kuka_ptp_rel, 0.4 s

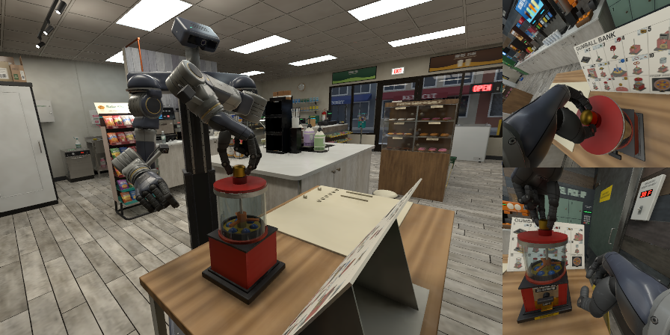R joints 56 9 -49 105 44 -52 -3, 537 -149 1086, 35 55 -76, 92 -6 38, 8, tips 17 31 106, 18 64 108, 7 43 74, -10 40 66, -21 39 59. L joints -19 87 -66 31 31 -112 104, 616 -3 1190, 0 0 -100, -39 -92 0, 29, tips 14 -23 124, 24 -66 125, 6 -68 125, -10 -43 56, -22 -42 51. Torso joints 747. Base. Camera 1130 -170 1314, -91 35 -22, 37 93 -4

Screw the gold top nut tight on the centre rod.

R: PTP_REL {A1 0.04, A2 0.02, A3 0.02, A4 -0.04, A5 0.09, A6 -0.01, A7 -0.07}
R: GRIP(8.0)
L: PTP_REL {A1 -1.12, A2 0.38, A3 0.40, A4 -2.38, A5 -0.03, A6 -0.14, A7 1.24}
L: GRIP(28.2)
